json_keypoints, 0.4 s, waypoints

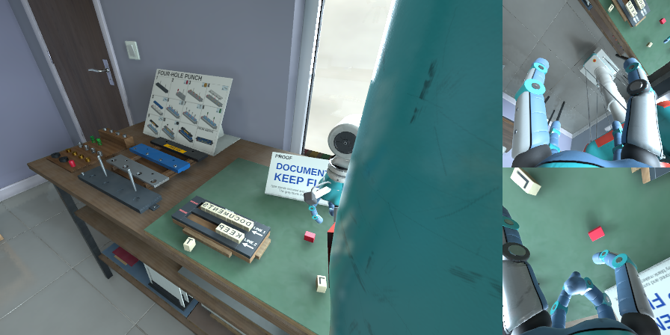R 156 -508 77, 0 -1 -100, 33 -94 1, 73, tips 0 -104 100, 22 0 123, 0 -17 79, -21 0 123. L 348 -67 477, 0 0 -100, 0 -100 0, 126, tips 0 73 123, 73 0 123, 0 -73 123, -73 0 123. Base. Head -60 32. Camera 120 -78 466, 42 -73 -53, -87 -50 0
{"right": {"points": [155.2, -507.1, 197.2, 140.4, -463.8, 76.9, 171.0, -551.6, 77.4], "thumb": [0.0, -103.7, 100.5], "index": [21.8, 0.0, 123.0], "middle": [0.0, -17.4, 79.2], "ring": [-21.3, 0.0, 123.1]}, "left": {"points": [347.8, -66.9, 597.4, 347.6, -139.9, 477.4, 347.6, 6.2, 477.5], "thumb": [0.0, 72.7, 123.1], "index": [72.8, 0.0, 123.1], "middle": [0.0, -72.8, 123.1], "ring": [-72.8, 0.0, 123.1]}, "base": [0.0, 0.0, 0.000], "head": [-1.048, 0.560]}

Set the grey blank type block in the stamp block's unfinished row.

{"right": {"points": [50.1, -566.3, 194.4, 59.7, -521.4, 74.2, 40.9, -612.2, 74.6], "thumb": [0.0, -104.3, 100.9], "index": [21.3, 0.0, 123.0], "middle": [0.0, -17.2, 79.7]}, "left": {"points": [347.8, -66.8, 597.4, 347.6, -139.8, 477.4, 347.7, 6.3, 477.4]}, "base": [-0.1, 0.0, 0.000]}
